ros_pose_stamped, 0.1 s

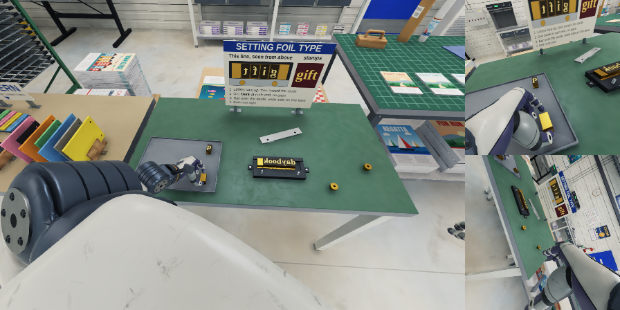R 469 -340 209, 41 -12 -91, 48 87 10, 96, tips 15 -12 123, 21 106 124, 4 106 125, -13 107 122, -28 104 102. L 321 349 29, 26 -37 -89, -82 -58 1, 26, tips 15 -18 124, 15 -75 125, 6 -44 74, -10 -40 66, -21 -39 59. Base. Head 37 54. Camera 109 44 649, 47 36 -81, 60 -80 0
right_pose: {position: {x: 0.4691, y: -0.3397, z: 0.2088}, orientation: {x: 0.252, y: 0.943, z: -0.004, w: 0.217}}
right_gripper: {position: 0.0960}
right_thumb: {thumb_x: 0.0150, thumb_y: -0.0121, thumb_z: 0.1231}
right_index: {index_x: 0.0211, index_y: 0.1057, index_z: 0.1242}
right_middle: {middle_x: 0.0040, middle_y: 0.1063, middle_z: 0.1253}
right_ring: {ring_x: -0.0125, ring_y: 0.1067, ring_z: 0.1216}
right_little: {little_x: -0.0281, little_y: 0.1044, little_z: 0.1022}
left_pose: {position: {x: 0.3212, y: 0.3488, z: 0.0289}, orientation: {x: 0.864, y: -0.446, z: 0.206, w: 0.110}}
left_gripper: {position: 0.0260}
left_thumb: {thumb_x: 0.0151, thumb_y: -0.0183, thumb_z: 0.1242}
left_index: {index_x: 0.0150, index_y: -0.0750, index_z: 0.1248}
left_middle: {middle_x: 0.0062, middle_y: -0.0436, middle_z: 0.0742}
left_ring: {ring_x: -0.0097, ring_y: -0.0403, ring_z: 0.0658}
left_little: {little_x: -0.0211, little_y: -0.0393, little_z: 0.0592}
base: {forward: 0.0000, left: 0.0000, turn_left: 0.000}
head: {pan: 0.646, tilt: 0.938}

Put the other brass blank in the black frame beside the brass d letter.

right_pose: {position: {x: 0.4690, y: -0.3399, z: 0.2087}, orientation: {x: 0.252, y: 0.943, z: -0.004, w: 0.217}}
right_thumb: {thumb_x: 0.0149, thumb_y: -0.0120, thumb_z: 0.1231}
right_index: {index_x: 0.0211, index_y: 0.1056, index_z: 0.1242}
left_pose: {position: {x: 0.3213, y: 0.3489, z: 0.0287}, orientation: {x: 0.864, y: -0.445, z: 0.206, w: 0.110}}
left_gripper: {position: 0.0219}
left_thumb: {thumb_x: 0.0151, thumb_y: -0.0233, thumb_z: 0.1242}
left_index: {index_x: 0.0150, index_y: -0.0710, index_z: 0.1248}
left_middle: {middle_x: 0.0063, middle_y: -0.0437, middle_z: 0.0737}
left_ring: {ring_x: -0.0098, ring_y: -0.0403, ring_z: 0.0659}
left_little: {little_x: -0.0209, little_y: -0.0394, little_z: 0.0593}
head: {pan: 0.648, tilt: 0.935}
